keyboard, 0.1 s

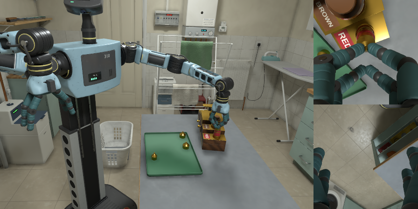R -314 315 593, 0 100 0, 61 0 80, 112, tips 19 -66 131, 19 66 131, -19 66 131, -19 -66 131. L 338 553 1000, 1 100 1, 88 0 -48, 2, tips 19 9 130, 19 -9 129, -19 -6 129, -19 6 129. Base. Camera 707, 1 41 91, 100 -4 0

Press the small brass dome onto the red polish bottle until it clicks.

R> d1 L> a16 r1 s5 z5 thumb 0 3 0 index 0 -2 0 middle 0 -2 0 ring 0 2 0
